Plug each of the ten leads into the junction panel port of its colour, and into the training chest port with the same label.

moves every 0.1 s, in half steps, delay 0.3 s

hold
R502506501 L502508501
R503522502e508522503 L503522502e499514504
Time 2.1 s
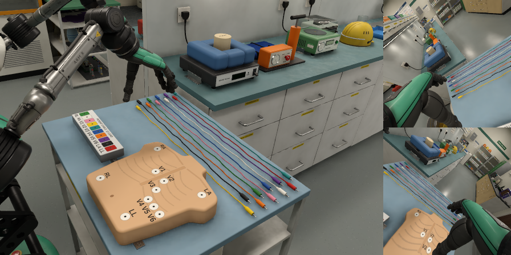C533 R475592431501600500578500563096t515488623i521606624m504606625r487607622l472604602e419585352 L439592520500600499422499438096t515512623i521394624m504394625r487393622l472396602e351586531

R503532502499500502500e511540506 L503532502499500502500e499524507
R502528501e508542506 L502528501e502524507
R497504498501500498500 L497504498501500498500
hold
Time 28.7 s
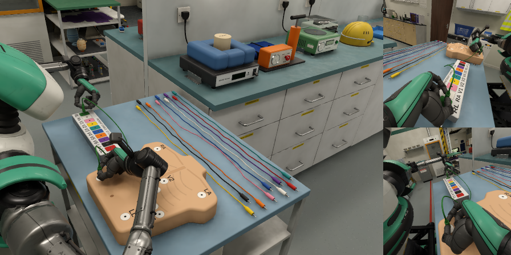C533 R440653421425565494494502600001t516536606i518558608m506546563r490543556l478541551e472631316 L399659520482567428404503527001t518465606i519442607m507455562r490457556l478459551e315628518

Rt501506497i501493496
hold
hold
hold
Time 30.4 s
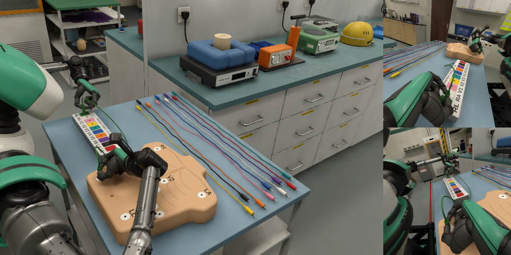C533 R440653421425565494494502600001t516536606i519558608m506546563r490543556l478541551e472631316 L399659520482567428404503527001t517465606i518442607m507455563r490457556l478459551e315628517

R500502500t502517490i503483489
R500504500t503519488i504482487 L500504500
Ri503482487 L500506500
hold
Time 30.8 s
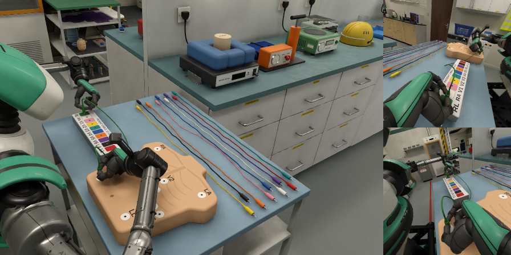C533 R440653421425565494494502600001t517536606i519558608m506546563r490543556l478541551e472631316 L399660520482567428404503527001t517464606i518442608m507455563r490457556l478459551e315628517

R500504500
R500506500
R500508500
hold
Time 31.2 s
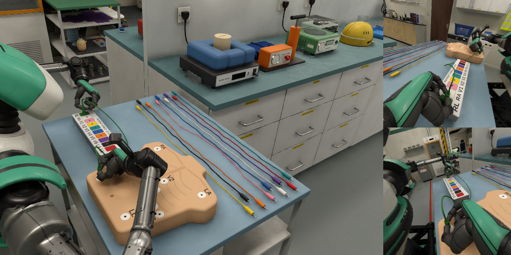C533 R440653421425565494494502600001t517536606i519558608m506546563r490543556l478541551e472631316 L399660520483567428404503527001t517464606i518442608m507455563r490457556l478459551e315628518

hold
hold
R498504499t503521487i504481487 L500504500
Rt503522486i504480486
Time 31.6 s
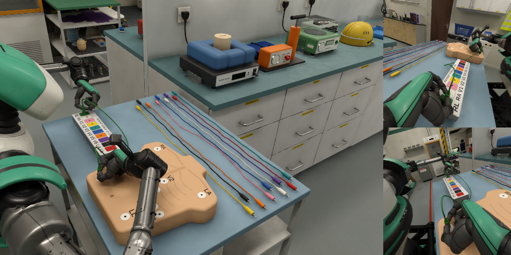C533 R440654421425565494494502600001t517535606i519558608m506546563r490543556l478541551e472631316 L399660520482567428404503527001t517464606i518442608m507455563r490457556l478459551e315628517

R501506498
hold
R500506500500500500500
hold
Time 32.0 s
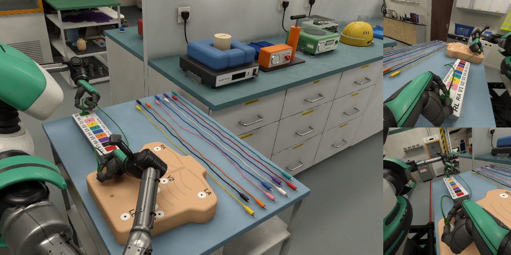C533 R440654421425566494494502600001t517536606i519558608m506546563r490543556l478541551e472631316 L399660520483567428404503527001t517464606i518442608m507455563r490457556l478459551e315628517

hold
R502500501 L502500501
hold
hold
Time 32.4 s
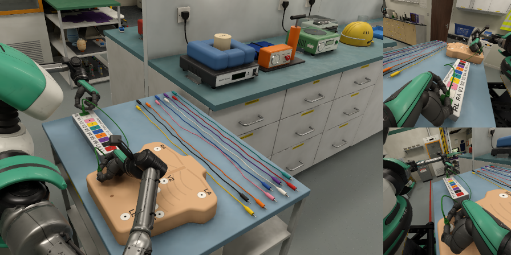C533 R440654421425566494494501600001t517536606i519558608m506546563r490543556l478541551e472631316 L399660520483567428404503527001t517464606i518442608m507455563r490457556l478459551e315628518

hold
R500500500
hold
hold
hold
